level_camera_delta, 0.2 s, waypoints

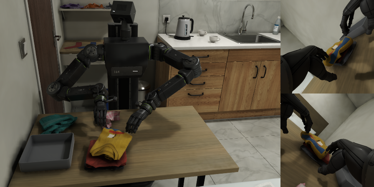R -165 654 1044, 7 85 -52, 11 -52 -84, 55, tips 12 6 105, 18 73 105, 3 73 105, -11 74 102, -22 73 92. L -26 664 1008, -29 85 -45, 45 53 72, 56, tips 13 -5 105, 18 -73 106, 3 -74 105, -11 -74 102, -23 -75 92. Base. Camera 1489, 1 42 91, 100 -2 0

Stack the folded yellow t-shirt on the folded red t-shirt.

R502508502499500500501t500501500i500499500m500500500r500500500l499502499 L499501498500500500499t500500500i500500500m500500500r500500500l500500500 B500500500
